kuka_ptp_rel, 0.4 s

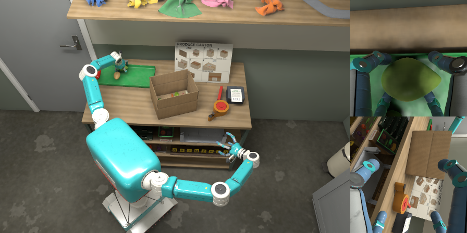R joints 81 77 -84 70 -8 80 128, 519 -319 166, -1 93 -37, 69 28 67, 110, tips 0 -62 123, 62 0 123, 0 62 123, -62 0 124. L joints 94 92 -119 70 -77 47 -8, 487 710 29, 30 28 -91, 95 -9 29, 75, tips 0 46 123, 41 0 123, 0 -42 123, -42 0 123. Torso joints 361. Base. Camera -206 -681 1642, 36 40 -84, 74 -67 0

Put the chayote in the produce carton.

R: GRIP(110.6)
L: PTP_REL {A1 -0.10, A2 -0.06, A3 0.04, A4 -0.06, A5 0.03, A6 -0.06, A7 0.00}
L: GRIP(59.8)
L: SET_thumb({thumb_x 0.0, thumb_y -5.9, thumb_z 0.0})
L: SET_index({index_x -3.9, index_y 0.0, index_z 0.0})
L: SET_middle({middle_x 0.0, middle_y 5.4, middle_z 0.0})
L: SET_ring({ring_x 5.3, ring_y 0.0, ring_z -0.1})
